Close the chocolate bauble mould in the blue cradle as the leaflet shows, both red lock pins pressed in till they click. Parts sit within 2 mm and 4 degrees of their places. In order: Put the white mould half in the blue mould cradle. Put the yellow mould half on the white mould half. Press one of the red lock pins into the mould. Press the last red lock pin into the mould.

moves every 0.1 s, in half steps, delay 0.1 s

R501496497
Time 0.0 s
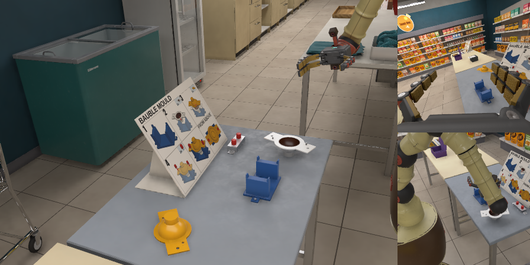C526 R591605555441507420422520559132e657511558

R501500497507502500500
R499504498516504501500
R497508499524508500500
R493512500532510500500
R493512500536510499500
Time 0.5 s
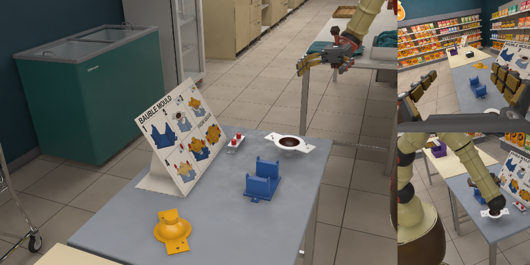C526 R590607556436519425425509566132e660507553

R492514503538508498500
R492514503539508497500
R492516503540508499500
R494516502540506499500
R494516502539504497500
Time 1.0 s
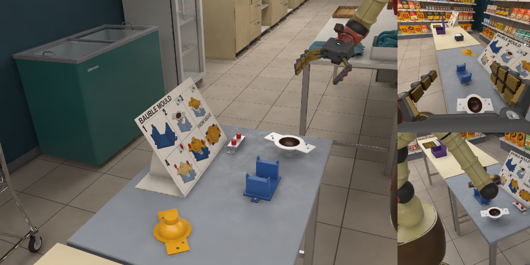C526 R587612557432544441430485570132e664499539

R493516505538502496500
R492516503538500496500
R492516503538500496500
R494518502540500494500
R495518503540498494500
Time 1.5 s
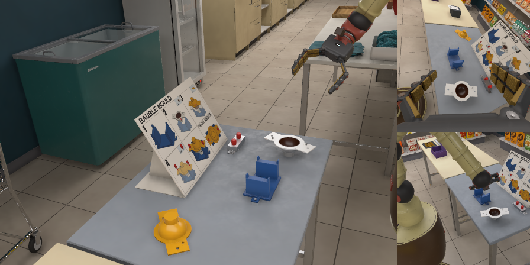C526 R585617558434564461429464561132e668494526

R493518505540496494500
R493520505539494493500
R493522505539492493500
R493522505536492492500
R493522505536492492500
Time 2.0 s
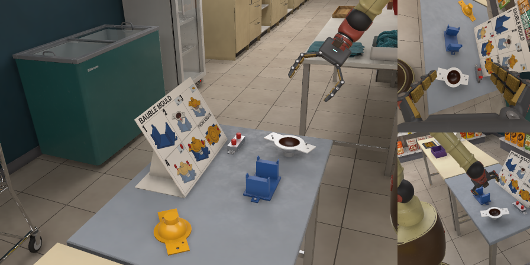C526 R582624560440578482423450541132e669492517

R495524506538492491500
R495524506536490489500
R493524505535488488500
R493526505535488488500
R493528505534488489500
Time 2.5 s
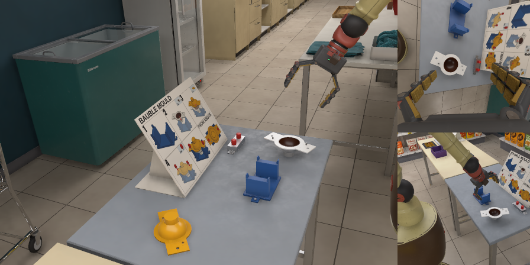C526 R580632561449586504415449514132e668492513

R495526506533488487500
R495526506533486485500
R493528505533486485500
R493530505531486486500
R495530506530486484500
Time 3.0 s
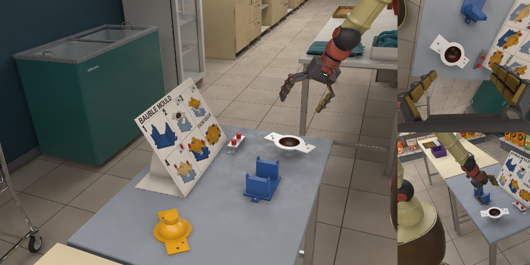C526 R578639563458588523409459491132e661493514

R495528506530486484500
R493530505531486481500
R495528503531484481500
R496528505531484481500
R496530505529486482500
